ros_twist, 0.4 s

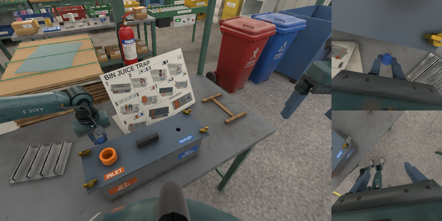R 379 -328 318, 0 -1 -100, 0 -100 1, 96. L 456 271 75, 0 0 -100, -51 86 0, 28. Base. Camera 111 3 573, 72 2 -69, 3 -100 0

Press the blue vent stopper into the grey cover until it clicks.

right_twist: {linear: {x: 0.000, y: 0.000, z: 0.000}, angular: {x: 0.00, y: 0.00, z: 0.00}}
right_gripper: {position: 0.096}
left_twist: {linear: {x: 0.005, y: -0.067, z: 0.207}, angular: {x: 0.00, y: 0.00, z: 0.00}}
left_gripper: {position: 0.018}
cmd_vel: {linear: {x: 0.000, y: 0.000}, angular: {z: 0.000}}
